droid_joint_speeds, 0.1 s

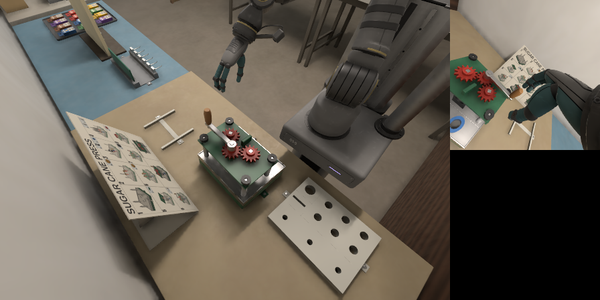R joints -12 -35 -65 125 5 46 -58, 281 -246 329, 10 3 -99, 100 0 10, 55, tips 12 5 104, 17 73 105, 3 73 105. Torso joints 577. Base. Camera 632 90 718, -38 -40 -83, -71 70 -1

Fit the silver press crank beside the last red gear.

[0.00, -0.01, -0.01, 0.00, -0.01, 0.00, 0.00, 0.31, 0.000, 0.000, 0.000, 0.000, 0.000, 0.000, 0.000, 0.000, 0.000, 0.000, 0.000, 0.000, 0.00]
